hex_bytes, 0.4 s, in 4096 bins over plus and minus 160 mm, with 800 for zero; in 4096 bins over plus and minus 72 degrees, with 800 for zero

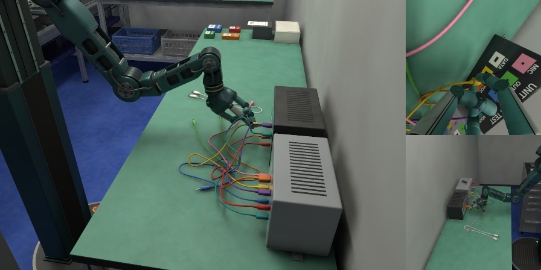R 141 577 929, 74 66 -14, 65 -75 -12, 23, tips 0 29 107, 13 8 156, -13 8 156. Base. Camera 1488, -1 56 83, 100 1 0

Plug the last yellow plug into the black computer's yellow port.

84882F8E183180D7FAF13800800800800800800800800800800800800
